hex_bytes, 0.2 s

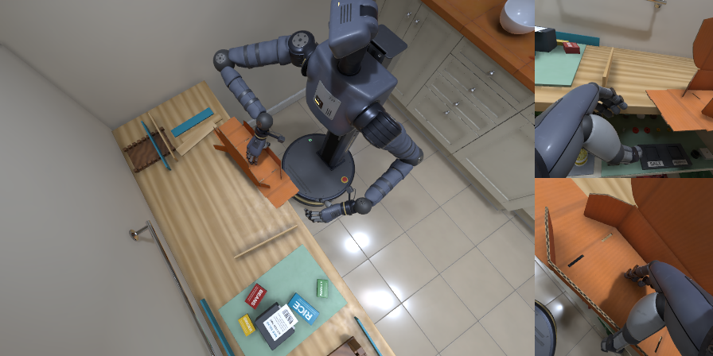R -85 1165 510, 13 98 16, -61 21 -77, 96, tips 15 -10 123, 21 106 124, 4 110 125, -13 106 122, -28 104 102. L 151 1173 245, -64 63 44, 69 21 70, 63, tips 15 -7 125, 21 -85 126, 4 -85 125, -12 -86 121, -28 -88 109. Base. Camera 1995, -5 95 31, 100 5 0

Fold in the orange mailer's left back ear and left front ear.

80080080080080080014E80080080080080080080A7EE80080080080080080080080080080080080080073580D77D8007FF83480180082D801800800800800800800800800800
